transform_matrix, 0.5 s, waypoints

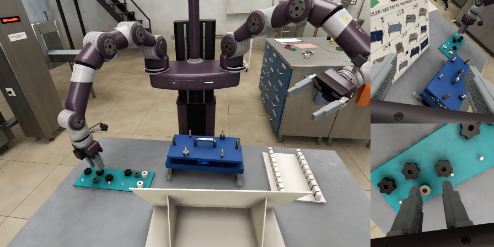R 483 -377 96, -11 6 -99, 42 91 1, 30. L 512 328 373, 27 -88 -40, -87 -40 29, 94. Base. Camera 1075 39 651, -85 -8 -52, -7 100 -4
right matrix: -0.901 0.418 -0.113 0.483 0.414 0.908 0.062 -0.377 0.129 0.009 -0.992 0.096; gripper: 0.030
left matrix: 0.413 -0.871 0.267 0.512 -0.274 -0.398 -0.875 0.328 0.869 0.288 -0.403 0.373; gripper: 0.094
base: 0.000 0.000 0.000

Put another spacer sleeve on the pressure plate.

right matrix: -0.899 0.426 -0.101 0.491 0.423 0.905 0.052 -0.404 0.113 0.004 -0.994 0.055
left matrix: 0.413 -0.871 0.266 0.513 -0.273 -0.397 -0.876 0.328 0.869 0.289 -0.402 0.373
